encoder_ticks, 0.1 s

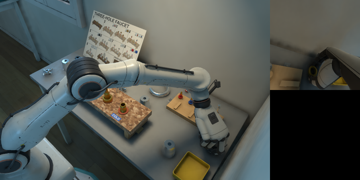R joints 29 47 66 -63 79 77, 628 -458 21, 0 0 -100, -36 -93 0, 37, tips 22 37 176, 33 96 178, 9 94 178, -14 57 85, -30 57 77. Torso joints 392. Base. Camera 86 -519 777, 54 47 -70, 66 -76 -1
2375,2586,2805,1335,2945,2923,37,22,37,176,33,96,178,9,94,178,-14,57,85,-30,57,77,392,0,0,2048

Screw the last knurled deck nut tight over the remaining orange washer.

2375,2587,2804,1336,2944,2923,22,23,49,174,32,90,177,9,88,176,-14,58,82,-30,58,75,392,0,0,2048
